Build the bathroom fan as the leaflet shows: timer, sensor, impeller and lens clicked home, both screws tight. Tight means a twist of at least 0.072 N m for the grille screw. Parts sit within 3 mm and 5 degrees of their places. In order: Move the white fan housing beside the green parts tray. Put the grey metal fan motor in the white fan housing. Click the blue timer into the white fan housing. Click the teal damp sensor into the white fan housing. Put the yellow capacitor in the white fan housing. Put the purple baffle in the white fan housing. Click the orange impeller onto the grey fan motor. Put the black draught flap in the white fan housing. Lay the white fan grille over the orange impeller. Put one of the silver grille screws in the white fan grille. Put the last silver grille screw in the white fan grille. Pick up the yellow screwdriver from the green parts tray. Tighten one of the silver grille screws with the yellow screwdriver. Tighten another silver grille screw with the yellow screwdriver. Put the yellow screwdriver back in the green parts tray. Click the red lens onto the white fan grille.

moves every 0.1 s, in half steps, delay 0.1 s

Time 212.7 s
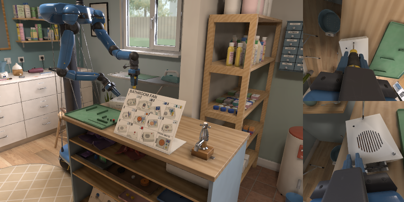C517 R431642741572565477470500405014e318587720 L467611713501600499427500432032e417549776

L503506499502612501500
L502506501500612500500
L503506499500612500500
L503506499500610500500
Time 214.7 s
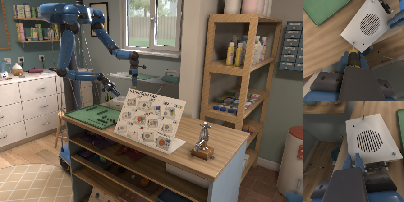C517 R431642741572565478470500405014e318587720 L467611713500600500460501591032e418548775

L501500503499394502500
L497500501500394500500
L498500499502394501500
L499500497502394501500
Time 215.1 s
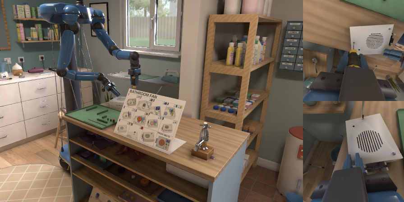C517 R431642741572565478470500405014e318587720 L467611713500600500406500534032e418548776

L500500500500394500500
L500500500500394500500
L500500500500394500500
L498500499500394500500
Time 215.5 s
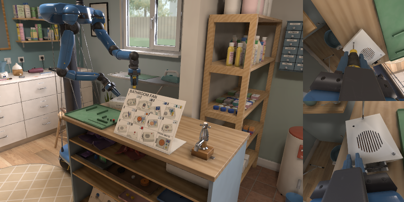C517 R431642741572565478470500405014e318587720 L467611713500600500411500455032e418548775

L498500499500392500500
L502500501499392502500
L502500501499394502500
L499500497500394500500
